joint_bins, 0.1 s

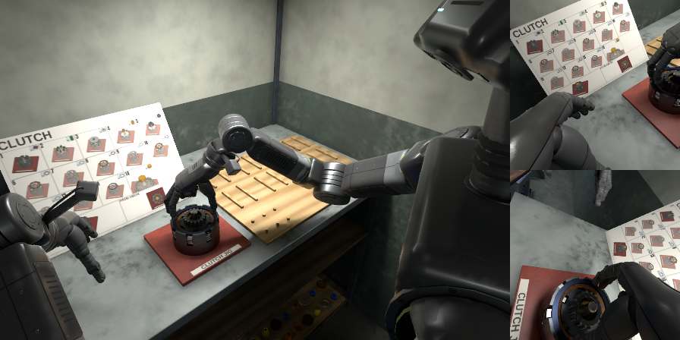R joints 55 22 -34 99 47 -87 2, 554 -89 853, 0 0 -100, 76 65 0, 78, tips 16 2 125, 24 94 125, 7 96 126, -10 40 66, -22 39 60. L joints 59 22 -19 84 58 -92 4, 594 147 900, -17 -30 -94, -87 49 0, 96, tips 15 12 123, 21 -106 124, 4 -106 125, -13 -107 122, -28 -104 102. Torso joints 209. Base. Camera 132 371 1349, 41 -74 -52, -87 -50 2

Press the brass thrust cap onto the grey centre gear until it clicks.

129 128 128 128 129 127 128 210 128 128 128 128 128 128 129 127 128 128 128 128 128 128 128 128 128 128 128 128 128 128 255 128 128 128 128 128 128 128 128 128 128 128 128 128 128 128 128 128 128 128
